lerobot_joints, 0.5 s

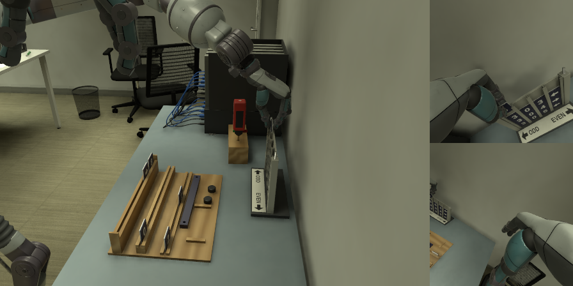R joints 16 124 23 119 102 -58 45, 605 -339 1339, 0 0 -100, 100 0 0, 119, tips 21 -14 152, 30 130 154, 6 130 155. L joints 126 40 -123 84 68 -42 59, 904 248 995, 3 2 -100, -100 1 -3, 1, tips 21 -47 153, 30 -67 155, 5 -68 155. Torso joints 489. Base. Camera 808 -720 1433, -7 88 -47, 100 8 0
{"right_j1.pos": 16.0, "right_j2.pos": 124.0, "right_j3.pos": 23.3, "right_j4.pos": 119.0, "right_j5.pos": 101.7, "right_j6.pos": -57.7, "right_j7.pos": 44.8, "right_grip.pos": 100, "right_thumb_x.pos": 21.3, "right_thumb_y.pos": -13.6, "right_thumb_z.pos": 151.9, "right_index_x.pos": 29.9, "right_index_y.pos": 129.6, "right_index_z.pos": 153.6, "right_middle_x.pos": 5.8, "right_middle_y.pos": 130.3, "right_middle_z.pos": 154.5, "left_j1.pos": 126.1, "left_j2.pos": 39.7, "left_j3.pos": -123.3, "left_j4.pos": 84.0, "left_j5.pos": 68.0, "left_j6.pos": -42.0, "left_j7.pos": 59.3, "left_grip.pos": 1, "left_thumb_x.pos": 21.0, "left_thumb_y.pos": -46.5, "left_thumb_z.pos": 153.2, "left_index_x.pos": 29.5, "left_index_y.pos": -67.3, "left_index_z.pos": 154.8, "left_middle_x.pos": 5.4, "left_middle_y.pos": -68.3, "left_middle_z.pos": 154.8, "t1.pos": 488.8, "forward.pos": 0.0, "left.pos": 0.0, "turn_left.pos": 0.0}

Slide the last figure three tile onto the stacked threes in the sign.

{"right_j1.pos": 16.0, "right_j2.pos": 124.0, "right_j3.pos": 23.3, "right_j4.pos": 119.0, "right_j5.pos": 101.7, "right_j6.pos": -57.7, "right_j7.pos": 44.8, "right_grip.pos": 100, "right_thumb_x.pos": 21.2, "right_thumb_y.pos": -13.5, "right_thumb_z.pos": 151.9, "right_index_x.pos": 30.0, "right_index_y.pos": 129.5, "right_index_z.pos": 153.6, "right_middle_x.pos": 5.7, "right_middle_y.pos": 130.2, "right_middle_z.pos": 154.5, "left_j1.pos": 126.1, "left_j2.pos": 39.7, "left_j3.pos": -123.2, "left_j4.pos": 84.0, "left_j5.pos": 68.0, "left_j6.pos": -42.0, "left_j7.pos": 59.2, "left_grip.pos": 6, "left_thumb_x.pos": 20.9, "left_thumb_y.pos": -41.8, "left_thumb_z.pos": 153.4, "left_index_x.pos": 29.5, "left_index_y.pos": -71.8, "left_index_z.pos": 154.8, "left_middle_x.pos": 5.5, "left_middle_y.pos": -72.2, "left_middle_z.pos": 154.7, "t1.pos": 488.8, "forward.pos": 0.2, "left.pos": 0.0, "turn_left.pos": 0.0}
